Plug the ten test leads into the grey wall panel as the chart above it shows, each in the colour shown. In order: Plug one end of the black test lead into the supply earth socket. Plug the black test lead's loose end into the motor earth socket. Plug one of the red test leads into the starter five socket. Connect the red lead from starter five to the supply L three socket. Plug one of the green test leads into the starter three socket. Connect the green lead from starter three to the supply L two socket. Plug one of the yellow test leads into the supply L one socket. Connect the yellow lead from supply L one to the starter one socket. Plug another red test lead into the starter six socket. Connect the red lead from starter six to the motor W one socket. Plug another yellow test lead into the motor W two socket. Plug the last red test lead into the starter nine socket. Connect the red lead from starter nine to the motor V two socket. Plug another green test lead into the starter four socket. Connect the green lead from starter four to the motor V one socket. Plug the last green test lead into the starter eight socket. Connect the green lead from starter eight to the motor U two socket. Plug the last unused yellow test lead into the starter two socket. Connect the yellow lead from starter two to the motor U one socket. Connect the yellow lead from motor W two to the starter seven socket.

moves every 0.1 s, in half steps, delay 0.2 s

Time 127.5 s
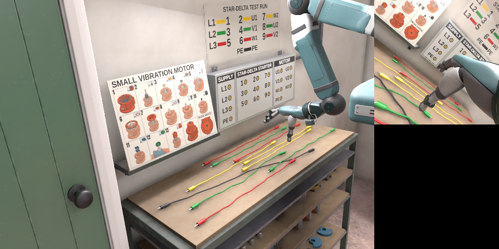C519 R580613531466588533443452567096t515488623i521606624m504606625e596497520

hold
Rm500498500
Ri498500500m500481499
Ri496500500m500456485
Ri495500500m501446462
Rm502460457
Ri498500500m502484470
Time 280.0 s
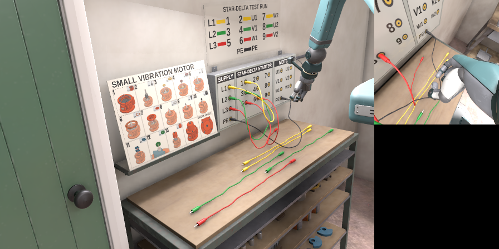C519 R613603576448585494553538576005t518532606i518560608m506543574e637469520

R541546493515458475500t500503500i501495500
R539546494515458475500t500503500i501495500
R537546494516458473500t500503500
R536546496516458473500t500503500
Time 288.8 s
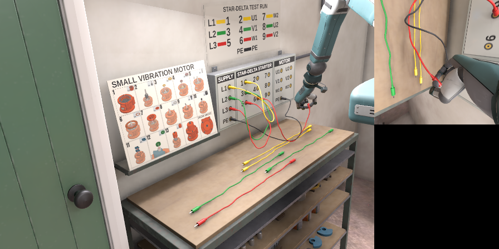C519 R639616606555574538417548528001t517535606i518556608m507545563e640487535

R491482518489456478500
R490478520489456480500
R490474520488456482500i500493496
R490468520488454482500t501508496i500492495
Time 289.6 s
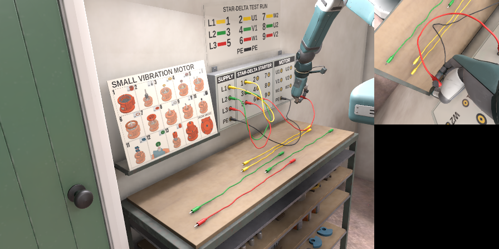C519 R634604616543568560436569467000t517535606i519556608m507545563e638486534

R455494556497484497500
R463504544500492500500t501509496i501491495
R476504529502496501500t501510495i501490494
R483502518t501507497i500493496
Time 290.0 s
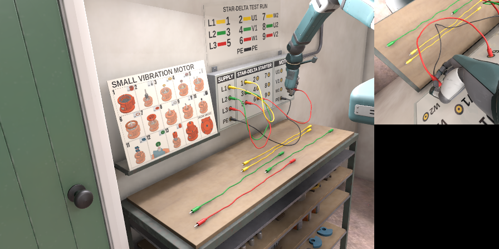C519 R625600628535569564446570454000t517535606i519556609m507545563e634494538

R489502509
hold
hold
hold
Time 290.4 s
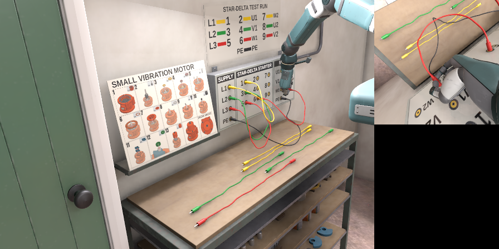C519 R623601630534568565446571454001t517535606i518556608m507545563e633497539

R497500510496498499500
R493502517494498498500
R492506514
R493508509
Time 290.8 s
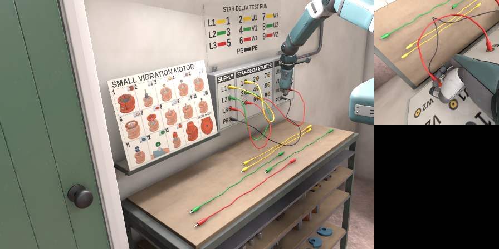C519 R622601632534569564447570452001t517535606i518556608m507545563e633500540

R496504505
R497502503
R497502503
R495500505500498500500
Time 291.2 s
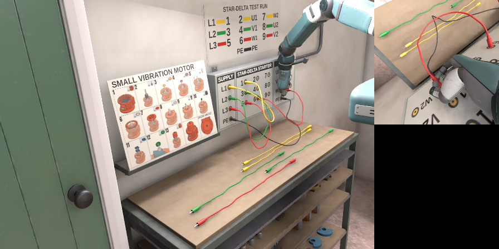C519 R621602633534570563447570452001t517535606i518556608m507545563e632502541

R493496502508492500500
R494492500515488500500
R496494499512490501500t501509495i502492495
R498496501506496500500t501510495i502490495
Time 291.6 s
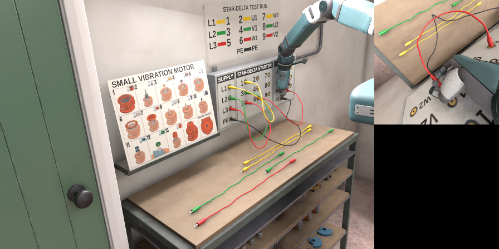C519 R620602634532567567449571452001t518535607i518556608m507545563e632500540

Rt501511494i502489493
Rt501513493i502488492
Rt501514493i503487492
R498498501t502521487i504480486m500500501
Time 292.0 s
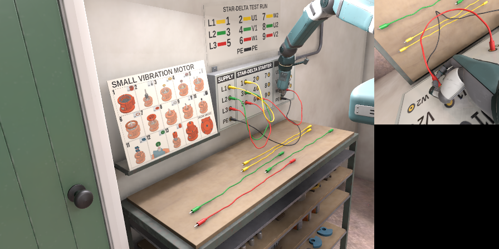C519 R620601634529565570450573454001t518535606i518557609m507545563e632498539

R496500501t503526482i504476481
R492500506t504526481i506476480
R490498512
R490498514500498500500m500500499
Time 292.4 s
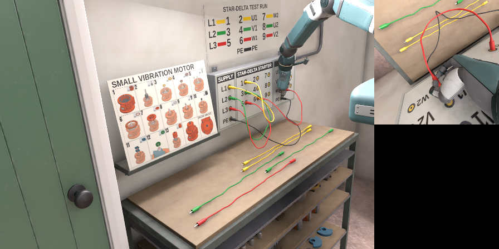C519 R620601634529565570450573454000t518536607i519557609m507545563e632499539

R488494513
R488494513
R486494513
R489492509
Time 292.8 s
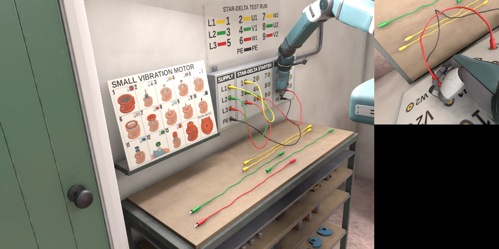C519 R619601636529565570450573453000t519537606i519557609m507545563e631501540

hold
R492492508
hold
hold
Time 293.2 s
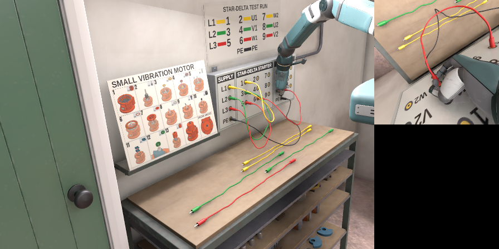C519 R618601636529565570451573453000t519537606i519557609m507545563e631502540

R497494503t501518489i504481487
R500496500t500506497i501494497
Rt500499500i500501500
Rt501497500i500503500
Rt500495500i499506500m500500501
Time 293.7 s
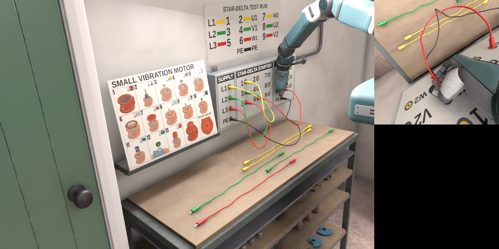C519 R618601636529565571451573453000t519536606i519558609m507545563e631501540

R500500500t499489502i499510499m500499505
Rt498493501i499508498m500499506
Rt498497500i499503499m500500506
R501498498m500500506
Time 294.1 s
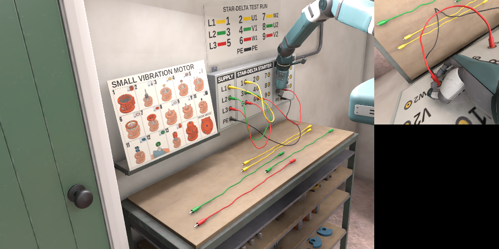C519 R618601636529564571451573453014t519527607i518567608m507544567e631501540

R500494492i500499500m500499505
R504488476
R521480446500502500500
R541476420500506500500m500500501
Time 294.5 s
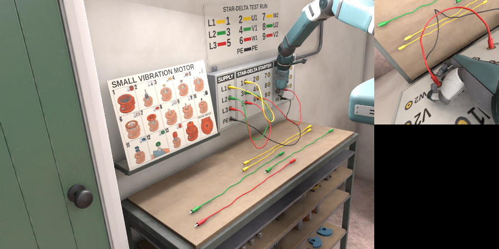C519 R618600634529564571451573453013t517527607i517567608m507543573e632498539

R555476413503520505500
R563478422504534509500
R558480439505542512500t501505498i501495498m500500499
R553480457506544514500t500501499i500499500m499500500
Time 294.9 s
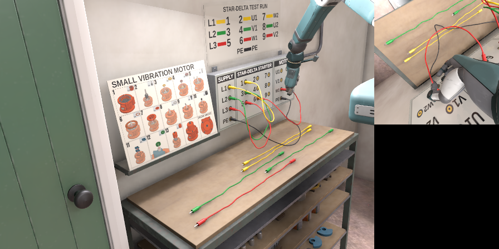C519 R631594615538564567440572465012t517528607i517567607m507543574e637481530

R549482466508546517500t501507497i501494498m500500499
R550482468508548517500t500498501i500501501m500500501
R547486472508548517500t500504499i501495499m500500499
R547490473507546519500t500497501i500502501m500500501
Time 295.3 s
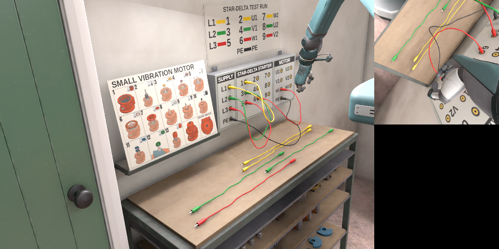C519 R640591608550565557426566489006t518532605i518563606m506543573e642472524

R544498475509546519500t500498501
R544508477509546519500i499503501
R541518480509544519500
R538528483509544519500
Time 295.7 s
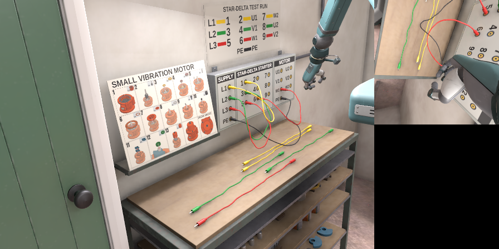C519 R650590602558569543419555520009t518530606i518564607m506543574e646469521

R535538487511544522500
R534546491511544522500
R531558494513544522500
R528568497513542522500
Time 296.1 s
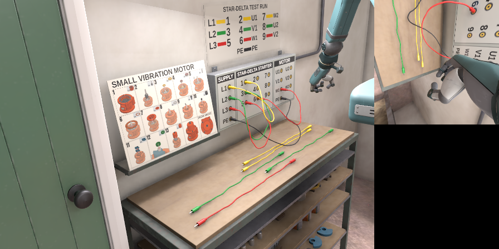C519 R657598599558576529423540549009t518530606i518565608m506543574e650471523

R525580499512542524500
R525586501512542524500
R522590504514540525500
R516594509515540527500
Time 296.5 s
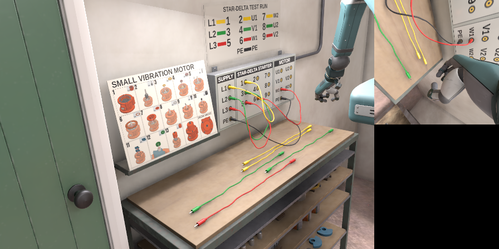C519 R663615598552584519437522575009t518529606i518565608m506543574e654482532

R501594525513534527500
R481588545512526524500
R455562566510510517500
R435536578506496508500
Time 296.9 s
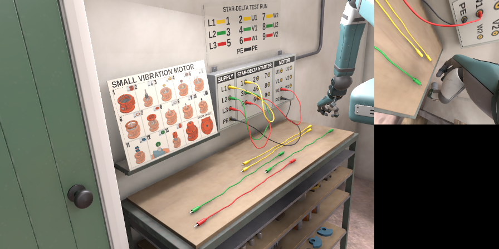C519 R663634603540591515456504590009t518529606i518565608m506543574e656501542

R437516570503490503500
R447506556502490501500
R462502539
R474500526500496500500
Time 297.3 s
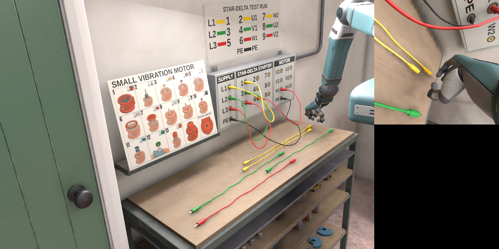C519 R651640618536592519453500588009t518529606i518565608m506543574e649511545

R484500512
R493500504500498500500
hold
hold
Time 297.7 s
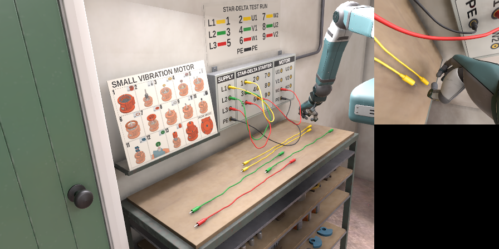C519 R648640621535592519451501587009t518529606i518565608m506543574e648513546

R498524499
R498548499502500501500
R499550498
R500536500
R500522500
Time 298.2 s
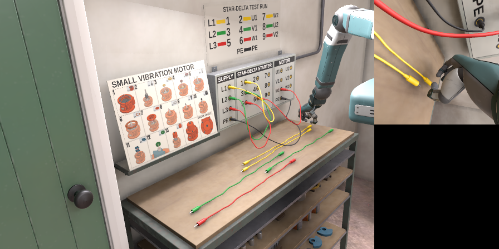C519 R648646621535592520451500587009t518529606i518565608m506543574e648519547

R498512499
R498504499
hold
Rt500505500i501495500
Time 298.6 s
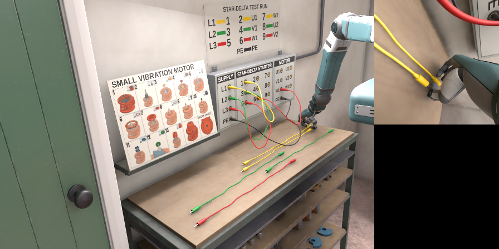C519 R647650621535592520451500587009t518529606i518565607m506543574e647522547

R500502500
hold
Ri500495500
Rt500501500
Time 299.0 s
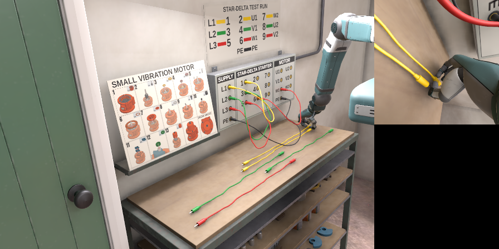C519 R647650621535592520451500587003t518534606i518561607m506543574e647522547

Rt500502500i500498501
R502504499t500502498i500497498m500500499
Rt501506496i502493496m500500497
Rt501510494i502489493
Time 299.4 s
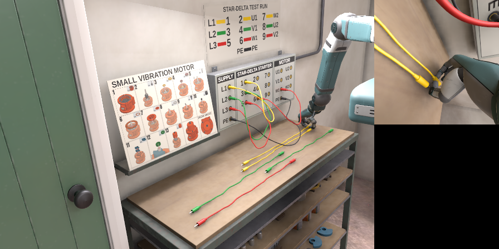C519 R647650621535592520451499587001t518535606i518559608m506543574e647522547

R501502498t501509495m500500497
Rt501510495i502488494m500500497
Rm500500497
Rm500500497
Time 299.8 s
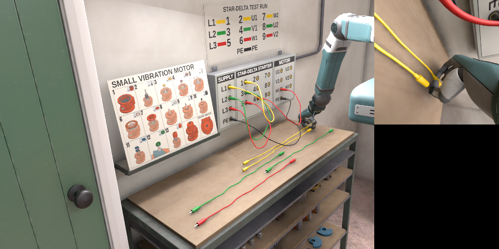C519 R647651621535592520451500587000t518536605i518558607m507543570e647523547

Rt501511495m500500497
hold
R501500498m500500497
R502494499
R502484499
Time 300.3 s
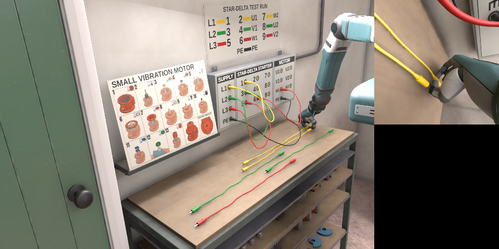C519 R647650621535592520451500587000t518536606i518558607m507543566e647522547

R506458493t500507496i502491495m500501498
R515438483500502500500t499503498i501494497
R539444457500508500500t499504498m500501499
R562462432500512500500t500506497i501493496
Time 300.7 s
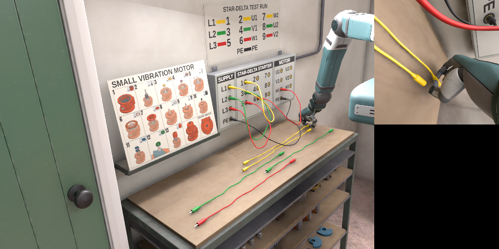C519 R648645620535591520451500587000t518536606i519558608m507544563e648514546

R574470419499512498500t501507496i502492495m500501500
R571462424496506493500t501509496i502491495
R548438453492492485500i502489494
R523418486487478478500t501511495i502488493
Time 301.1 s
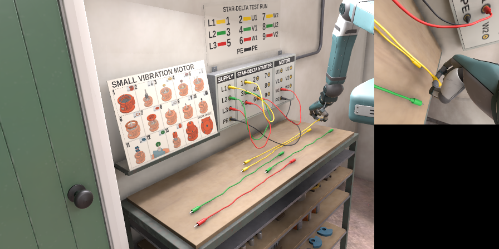C519 R660636606537591517457500590001t518535606i519557608m507545563e655501542

R503422511487466473500
R491440525487460472500t501512494i503487493
R486456529487460473500t500511495i502489494
R486464529487460473500t500507497i502492495m500500499
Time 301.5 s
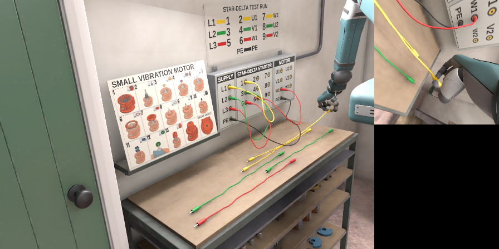C519 R664621603549585518443515581001t518535606i518557608m507545563e655488536

R486470529487458473500t500505498i501494496
R484476529486458475500t500506498i501493496
R484478529486458475500t500505498i501494496
R486480527487458478500m500500501
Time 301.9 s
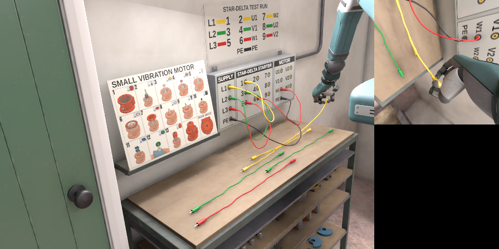C519 R662613610558577527427535558001t518535606i518557608m507545562e652486535

R486480527487458478500t500507497i501492495
R484482527489458478500t501508496i502491494
R484482529489456478500t500507497i501492495
R486482527489456478500t500508497i502491495
